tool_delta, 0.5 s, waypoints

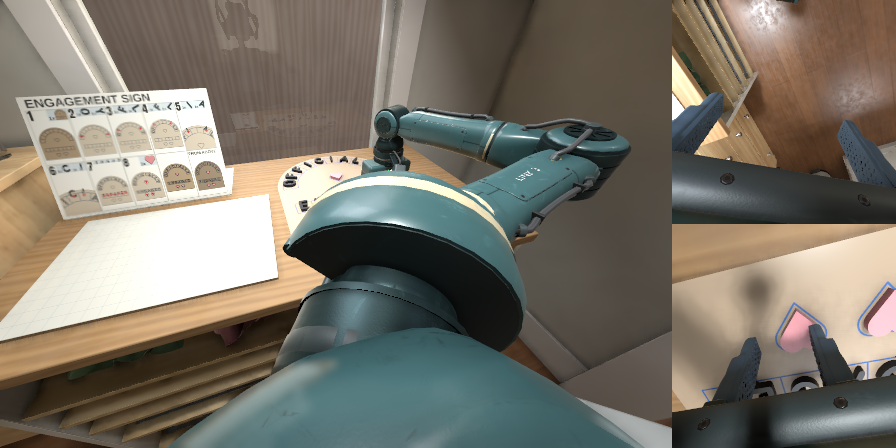R 124 353 515, 1 100 0, -94 1 -33, 47. L -386 63 -143, 0 100 0, -31 0 -95, 110. Base. Head -72 40. Camera 1199, 0 64 77, 100 0 0

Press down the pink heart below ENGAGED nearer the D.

R500500480501500501501 L500499500500500500500 B500500500
